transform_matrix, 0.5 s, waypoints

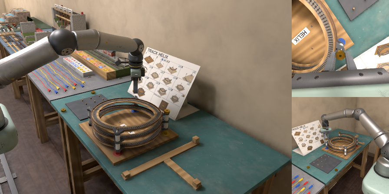R 701 -104 140, 0 0 -100, 52 85 0, 25. Base. Camera 36 -1085 691, 54 72 -45, 81 -59 3
matrix: -0.853 0.522 -0.002 0.701 0.522 0.853 -0.001 -0.104 0.002 -0.002 -1.000 0.140; gripper: 0.025
base: 0.000 0.000 0.000

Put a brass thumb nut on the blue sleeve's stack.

matrix: -0.852 0.523 -0.002 0.700 0.523 0.852 -0.001 -0.102 0.001 -0.002 -1.000 0.126; gripper: 0.015
base: 0.000 -0.001 0.000
